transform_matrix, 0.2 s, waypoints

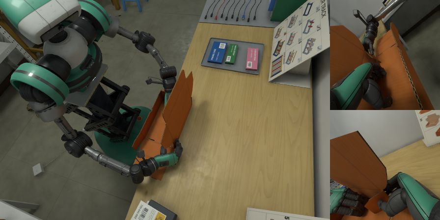R 562 -180 50, -4 93 -37, 100 4 1, 15, tips 16 23 123, 23 53 126, 4 53 127, -13 52 122, -28 51 109. L 502 -28 17, 14 1 -99, -21 98 -2, 63, tips 9 -9 124, 22 -87 125, 4 -86 125, -12 -87 122, -28 -89 109. Base. Camera 745 -468 889, -29 44 -85, 94 31 -15
right matrix: -0.021 0.999 -0.037 0.562 0.369 0.042 0.928 -0.180 0.929 0.006 -0.370 0.050; gripper: 0.015; thumb: 0.016 0.023 0.123; index: 0.023 0.053 0.126; middle: 0.004 0.053 0.127; ring: -0.013 0.052 0.122; little: -0.028 0.051 0.109
left matrix: -0.968 -0.207 0.141 0.502 -0.208 0.978 0.009 -0.028 -0.140 -0.020 -0.990 0.017; gripper: 0.063; thumb: 0.009 -0.009 0.124; index: 0.022 -0.087 0.125; middle: 0.004 -0.086 0.125; ring: -0.012 -0.087 0.122; little: -0.028 -0.089 0.109
base: 0.000 0.000 0.000

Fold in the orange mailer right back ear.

right matrix: -0.042 0.996 -0.074 0.565 0.501 0.086 0.861 -0.206 0.864 -0.001 -0.503 0.045; gripper: 0.034; thumb: 0.016 0.013 0.124; index: 0.022 0.069 0.125; middle: 0.004 0.066 0.126; ring: -0.012 0.071 0.121; little: -0.028 0.065 0.109
left matrix: -0.968 -0.215 0.128 0.503 -0.213 0.977 0.031 -0.024 -0.132 0.003 -0.991 -0.001; thumb: 0.015 -0.008 0.124; index: 0.021 -0.085 0.125; little: -0.028 -0.088 0.109
